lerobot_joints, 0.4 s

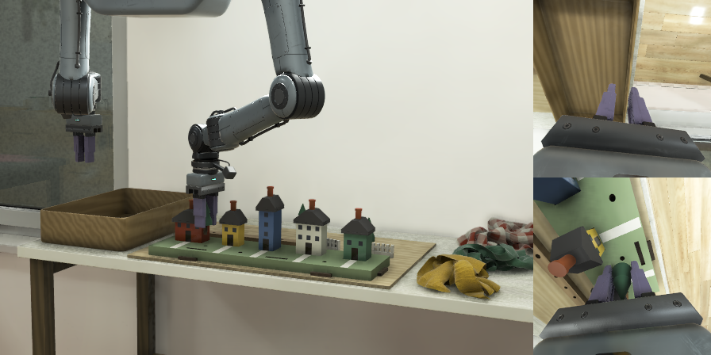R joints -12 20 -59 99 1 -76 -18, 154 -37 95, 0 0 -100, -98 20 0, 32. L joints -12 -5 28 110 15 -97 -50, 302 418 210, 0 0 -100, 12 99 0, 25. Torso joints 703. Base. Camera -1725 -988 517, 91 38 -15, 39 -92 1
{"right_j1.pos": -11.9, "right_j2.pos": 20.0, "right_j3.pos": -59.1, "right_j4.pos": 98.9, "right_j5.pos": 1.0, "right_j6.pos": -76.0, "right_j7.pos": -18.3, "right_grip.pos": 34, "left_j1.pos": -12.5, "left_j2.pos": -4.9, "left_j3.pos": 27.8, "left_j4.pos": 109.7, "left_j5.pos": 14.6, "left_j6.pos": -96.8, "left_j7.pos": -49.6, "left_grip.pos": 27, "t1.pos": 703.3, "forward.pos": 0.0, "left.pos": 0.0, "turn_left.pos": 0.0}

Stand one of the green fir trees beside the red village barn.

{"right_j1.pos": -11.0, "right_j2.pos": 19.0, "right_j3.pos": -59.8, "right_j4.pos": 94.6, "right_j5.pos": 0.8, "right_j6.pos": -72.9, "right_j7.pos": -18.6, "right_grip.pos": 25, "left_j1.pos": -12.5, "left_j2.pos": -4.9, "left_j3.pos": 27.8, "left_j4.pos": 109.7, "left_j5.pos": 14.6, "left_j6.pos": -96.8, "left_j7.pos": -49.6, "left_grip.pos": 27, "t1.pos": 703.4, "forward.pos": 0.0, "left.pos": 0.1, "turn_left.pos": 0.0}
